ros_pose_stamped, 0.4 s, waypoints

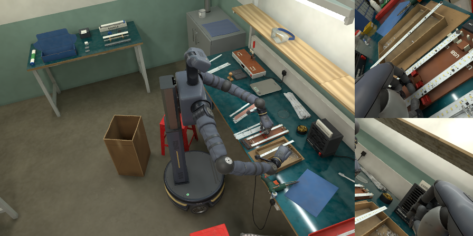R 542 -366 891, 53 47 -71, 53 47 71, 0, tips 21 44 80, 17 48 124, 6 43 74, -10 41 66, -22 39 60. L 525 -96 771, 3 -3 -100, -26 97 -3, 3, tips 18 -33 106, 19 -59 108, 7 -44 66, -10 -41 59, -22 -41 54. Base. Camera -104 -1379 2293, 1 72 -70, 99 -11 -10
right_pose: {position: {x: 0.5421, y: -0.3659, z: 0.8910}, orientation: {x: 0.379, y: 0.842, z: 0.349, w: 0.159}}
right_gripper: {position: 0.0000}
right_thumb: {thumb_x: 0.0212, thumb_y: 0.0438, thumb_z: 0.0803}
right_index: {index_x: 0.0174, index_y: 0.0477, index_z: 0.1241}
right_middle: {middle_x: 0.0060, middle_y: 0.0434, middle_z: 0.0744}
right_ring: {ring_x: -0.0101, ring_y: 0.0406, ring_z: 0.0660}
right_little: {little_x: -0.0224, little_y: 0.0389, little_z: 0.0598}
left_pose: {position: {x: 0.5255, y: -0.0955, z: 0.7712}, orientation: {x: -0.129, y: 0.991, z: -0.015, w: 0.011}}
left_gripper: {position: 0.0033}
left_thumb: {thumb_x: 0.0177, thumb_y: -0.0332, thumb_z: 0.1064}
left_index: {index_x: 0.0185, index_y: -0.0588, index_z: 0.1082}
left_middle: {middle_x: 0.0067, middle_y: -0.0442, middle_z: 0.0665}
left_ring: {ring_x: -0.0099, ring_y: -0.0409, ring_z: 0.0591}
left_little: {little_x: -0.0217, little_y: -0.0406, little_z: 0.0537}
base: {forward: 0.0000, left: 0.0000, turn_left: 0.000}

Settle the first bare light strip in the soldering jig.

right_pose: {position: {x: 0.5419, y: -0.3656, z: 0.8915}, orientation: {x: 0.379, y: 0.842, z: 0.348, w: 0.159}}
right_thumb: {thumb_x: 0.0212, thumb_y: 0.0438, thumb_z: 0.0799}
right_index: {index_x: 0.0173, index_y: 0.0478, index_z: 0.1242}
right_middle: {middle_x: 0.0058, middle_y: 0.0437, middle_z: 0.0747}
right_ring: {ring_x: -0.0100, ring_y: 0.0406, ring_z: 0.0659}
right_little: {little_x: -0.0222, little_y: 0.0390, little_z: 0.0601}
left_pose: {position: {x: 0.5253, y: -0.0956, z: 0.7736}, orientation: {x: -0.127, y: 0.992, z: -0.018, w: 0.011}}
left_gripper: {position: 0.0000}
left_thumb: {thumb_x: 0.0176, thumb_y: -0.0368, thumb_z: 0.1047}
left_index: {index_x: 0.0192, index_y: -0.0547, index_z: 0.1063}
left_middle: {middle_x: 0.0067, middle_y: -0.0437, middle_z: 0.0669}
left_ring: {ring_x: -0.0100, ring_y: -0.0406, ring_z: 0.0593}
left_little: {little_x: -0.0211, little_y: -0.0403, little_z: 0.0540}
base: {forward: 0.0001, left: 0.0000, turn_left: 0.000}
